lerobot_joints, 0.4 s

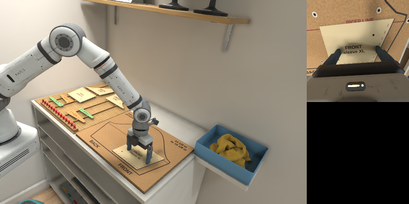R joints 65 46 94 0 40 -45, 304 -525 31, 0 0 -100, -34 -94 0, 110. Torso joints 516. Base. Camera -355 -787 665, 85 28 -45, 36 -93 10
{"j1.pos": 65.1, "j2.pos": 46.3, "j3.pos": 94.2, "j4.pos": 0.1, "j5.pos": 39.6, "j6.pos": -45.4, "grip.pos": 100, "t1.pos": 515.7, "forward.pos": 0.0, "left.pos": 0.0, "turn_left.pos": 0.0}

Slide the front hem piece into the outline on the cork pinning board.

{"j1.pos": 67.0, "j2.pos": 47.7, "j3.pos": 91.9, "j4.pos": 0.0, "j5.pos": 40.5, "j6.pos": -46.7, "grip.pos": 100, "t1.pos": 515.4, "forward.pos": -0.1, "left.pos": 0.0, "turn_left.pos": 0.0}
